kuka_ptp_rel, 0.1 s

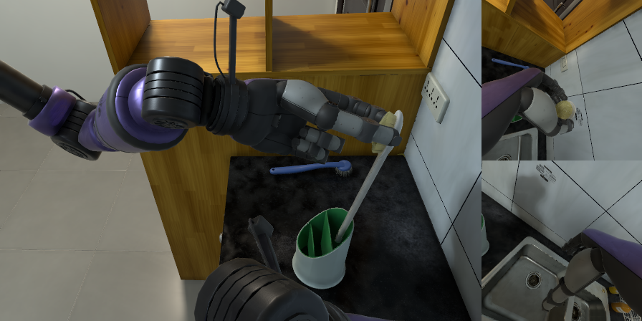R joints 56 16 -57 82 24 -80 51, 911 -95 1039, 0 0 -100, 100 0 0, 168, tips 26 -18 216, 37 182 218, 7 183 219, -22 184 213, -49 181 180. L joints 32 11 -30 107 -20 -81 152, 951 231 1252, 93 -33 -16, -21 -84 50, 65, tips 26 -32 218, 41 -121 220, 11 -125 219, -17 -76 98, -38 -73 89. Torso joints 671. Camera 768 -250 1637, -7 73 -68, 100 5 -5

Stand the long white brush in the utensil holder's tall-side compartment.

R: PTP_REL {A1 0.04, A2 0.01, A3 0.02, A4 0.02, A5 0.04, A6 -0.05, A7 -0.02}
L: PTP_REL {A1 -1.21, A2 0.19, A3 -0.41, A4 -0.47, A5 -0.80, A6 1.32, A7 1.05}
L: GRIP(50.5)
SET_torso({t1 -0.8})
